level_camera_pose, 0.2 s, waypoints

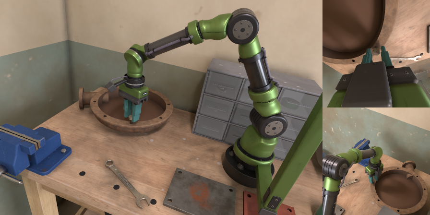R -52 420 652, 0 100 0, 79 0 -61, 29. Camera 542, 7 50 87, 99 -13 0
R487605413500600500579500439029

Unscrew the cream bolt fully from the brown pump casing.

R487605413500600500539500408029
